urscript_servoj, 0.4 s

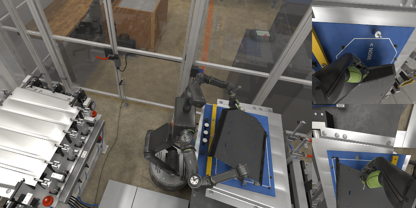R joints 119 83 -93 98 -73 91 -27, 461 -407 425, 64 61 -48, -31 -37 -88, 0, tips 16 42 123, 23 56 127, 4 54 125, -12 54 120, -26 54 108. L joints 69 66 -59 105 101 -63 157, 531 210 348, 54 -83 -16, 10 -13 99, 0, tips 22 -50 121, 18 -61 126, 4 -50 125, -13 -49 122, -27 -51 109. Torso joints 420. Base. Camera -155 -1022 1865, -3 62 -78, 100 9 3
servoj([2.0762, 1.4431, -1.6289, 1.7058, -1.2817, 1.5940, -0.4698]) # right
rq_move(255) # right
set_thumb([0.016, 0.042, 0.123]) # right
set_index([0.023, 0.056, 0.127]) # right
set_middle([0.004, 0.054, 0.125]) # right
set_ring([-0.012, 0.054, 0.120]) # right
set_little([-0.026, 0.054, 0.108]) # right
servoj([1.2059, 1.1560, -1.0240, 1.8374, 1.7703, -1.0983, 2.7488]) # left
rq_move(255) # left
set_thumb([0.022, -0.050, 0.121]) # left
set_index([0.018, -0.061, 0.126]) # left
set_middle([0.004, -0.050, 0.125]) # left
set_ring([-0.013, -0.049, 0.122]) # left
set_little([-0.027, -0.051, 0.109]) # left
set_torso([0.420])
set_base([0.000, 0.000, 0.0000])

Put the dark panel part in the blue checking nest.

servoj([2.0784, 1.4406, -1.6267, 1.7046, -1.2812, 1.6027, -0.4724]) # right
set_thumb([0.012, 0.060, 0.115]) # right
set_index([0.019, 0.035, 0.118]) # right
set_middle([0.005, 0.043, 0.119]) # right
set_ring([-0.011, 0.053, 0.119]) # right
set_little([-0.026, 0.053, 0.108]) # right
servoj([1.2084, 1.1507, -1.0234, 1.8363, 1.7732, -1.1001, 2.7476]) # left
set_thumb([0.009, -0.062, 0.114]) # left
set_index([0.020, -0.037, 0.116]) # left
set_middle([0.005, -0.040, 0.120]) # left
set_base([0.021, 0.002, 0.0893])
